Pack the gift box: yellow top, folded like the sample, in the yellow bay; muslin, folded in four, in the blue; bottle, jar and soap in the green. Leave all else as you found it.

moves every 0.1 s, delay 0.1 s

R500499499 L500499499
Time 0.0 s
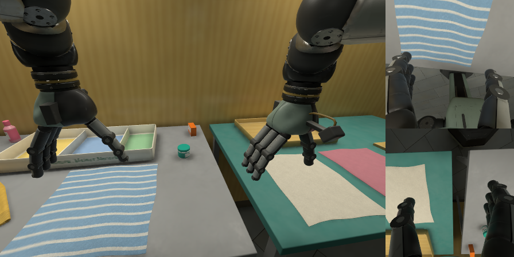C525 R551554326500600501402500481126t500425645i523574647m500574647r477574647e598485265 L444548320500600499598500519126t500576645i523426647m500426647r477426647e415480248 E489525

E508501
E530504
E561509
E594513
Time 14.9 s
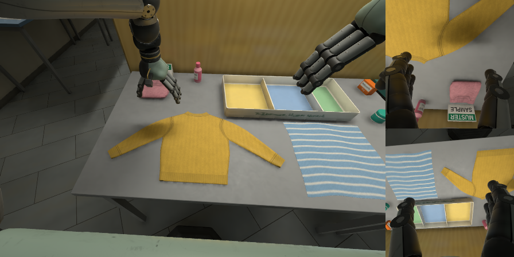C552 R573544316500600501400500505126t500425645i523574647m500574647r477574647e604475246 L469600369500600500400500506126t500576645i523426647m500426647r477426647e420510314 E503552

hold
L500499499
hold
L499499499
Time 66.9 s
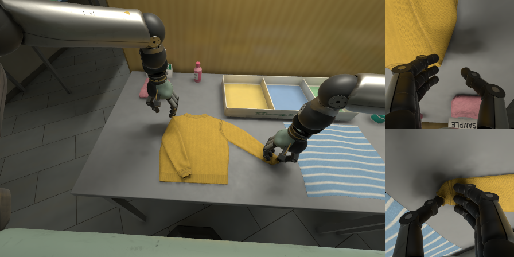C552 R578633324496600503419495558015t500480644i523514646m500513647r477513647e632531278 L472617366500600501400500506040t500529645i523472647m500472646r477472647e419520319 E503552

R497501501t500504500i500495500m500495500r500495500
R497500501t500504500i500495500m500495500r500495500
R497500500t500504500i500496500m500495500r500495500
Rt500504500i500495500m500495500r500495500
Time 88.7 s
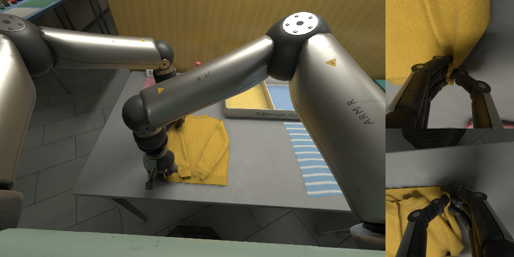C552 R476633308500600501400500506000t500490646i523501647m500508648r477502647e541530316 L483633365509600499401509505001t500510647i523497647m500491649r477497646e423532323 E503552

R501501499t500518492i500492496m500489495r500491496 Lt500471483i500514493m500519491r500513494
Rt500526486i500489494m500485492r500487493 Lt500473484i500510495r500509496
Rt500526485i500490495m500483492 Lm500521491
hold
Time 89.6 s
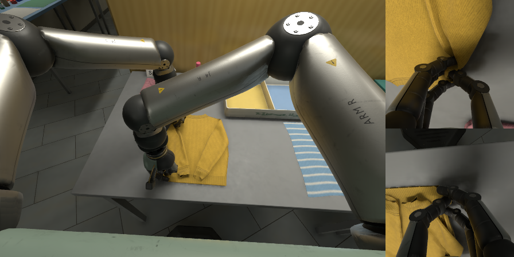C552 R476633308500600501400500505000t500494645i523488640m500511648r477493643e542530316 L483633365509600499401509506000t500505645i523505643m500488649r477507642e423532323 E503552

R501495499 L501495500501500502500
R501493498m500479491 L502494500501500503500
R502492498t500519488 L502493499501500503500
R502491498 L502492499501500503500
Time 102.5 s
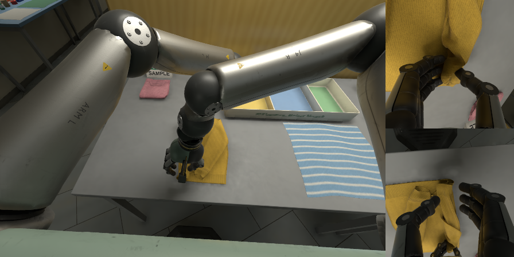C552 R492620308482598500402482505034t500473645i523525647m500525647r477525646e573526316 L498631364466594501406466505033t500525645i523479646m500474646r477479646e472529319 E503552

L499498499500500499500t500502500
L499498499500500498500
hold
L499497499500500499500
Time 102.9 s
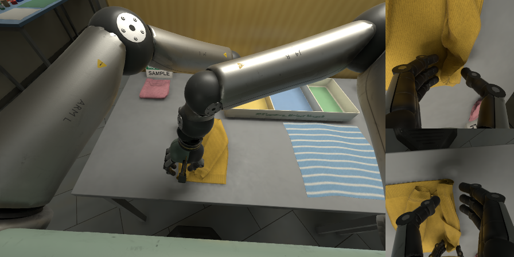C552 R492620308482598500402482505034t500473645i523525647m500525647r477525646e573526316 L498630364468595501405468505040t500530645i523472647m500472646r477472647e470529319 E503552

L500498498500500499500
L500498499500500498500
L499498499500500498500
hold
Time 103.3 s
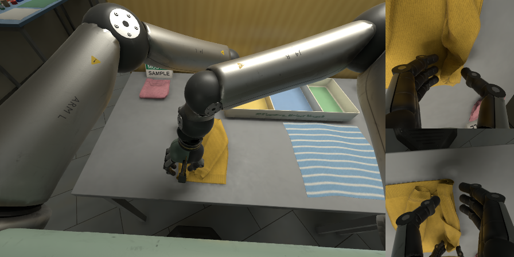C552 R492620308482598500402482505034t500473645i523525647m500525647r477525646e573526316 L498630364470595500405470505040t500530645i523472647m500472646r477472647e468528320 E503552

L499498498500500499500
L500499498500500498500
hold
hold
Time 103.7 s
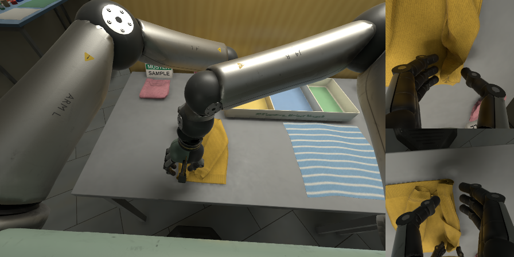C552 R492620308482598500402482505034t500473645i523525647m500525647r477525646e573526316 L498629364472596500404472505040t500530645i523472647m500472646r477472647e466527320 E503552

hold
L499495499500500498500
L498490499500500496500
L497485499500500493500
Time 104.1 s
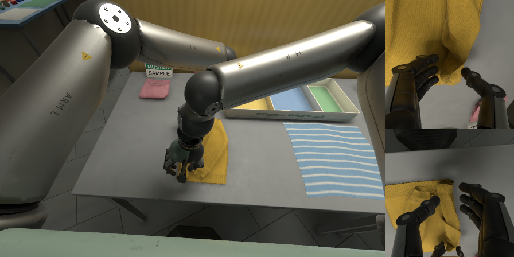C552 R492620308482598500402482505034t500473645i523525647m500525647r477525646e573526316 L498628364474597500404474505040t500530645i523472647m500472646r477472647e463525320 E503552

L496484498500500492500
L494482495500500491500
L493482492500500491500
L491482491500500491500
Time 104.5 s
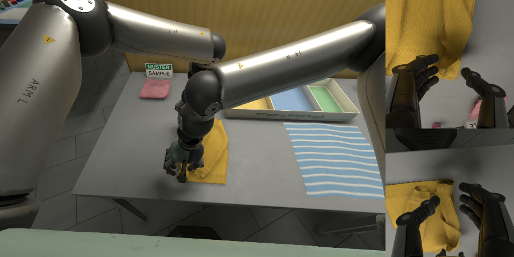C552 R492620308482598500402482505034t500473645i523525647m500525647r477525646e574526316 L497621363486599501401486505040t500530645i523472647m500472646r477472647e449519321 E503552

L490484490500500492500
L491486490500500493500
L492489491500500494500
L496493494
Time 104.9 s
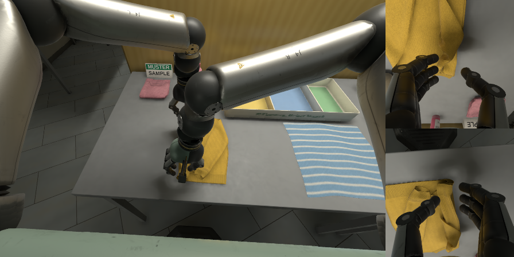C552 R492620308482598500402482505034t500473645i523525647m500525647r477525646e574526316 L493615359498600501400498505040t500530645i523472647m500472646r477472647e435516320 E503552

hold
hold
hold
hold
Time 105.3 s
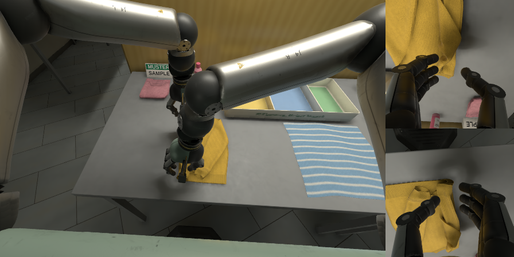C552 R492620308482598500402482505034t500473645i523525647m500525647r477525646e574526316 L493614358499600501400499505040t500530645i523472647m500472646r477472647e434516320 E503552

hold
R507497500500500498500 L498500497499500499500
R515495501500500496500 L496500494
R519493502500500495500e508489494 L496501492499501499500e494499498
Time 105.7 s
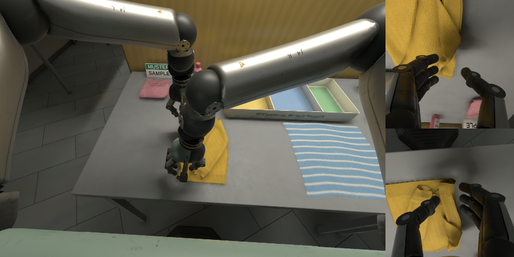C552 R495619308485599500401485505034t500473645i523525647m500525647r477525646e575525316 L492614357500600500400500505040t500530645i523472647m500472646r477472647e432516319 E503552

R521493502500500495500 L498501491500500498500
R524492502500500494500 L499502489500500498500
R526491503501500493500 L500503488500500497500
R527492504500499493500e508485492 L499504488500500497500
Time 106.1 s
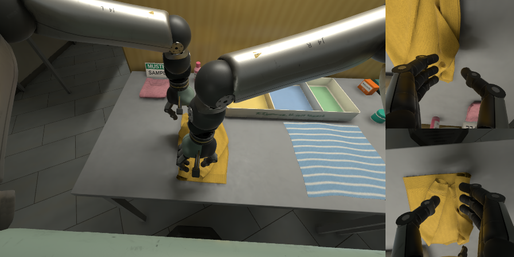C552 R505616310494600500400494505034t500473645i523525647m500525647r477525646e579519313 L491615353503600499400504506040t500530645i523472647m500472646r477472647e428516319 E503552

R529492507500499493500e509477488 L498505488500500497500
R531493511e516482487 L498506488500500497500
R531495515 L499507489500500497500
R532496518 L500508491
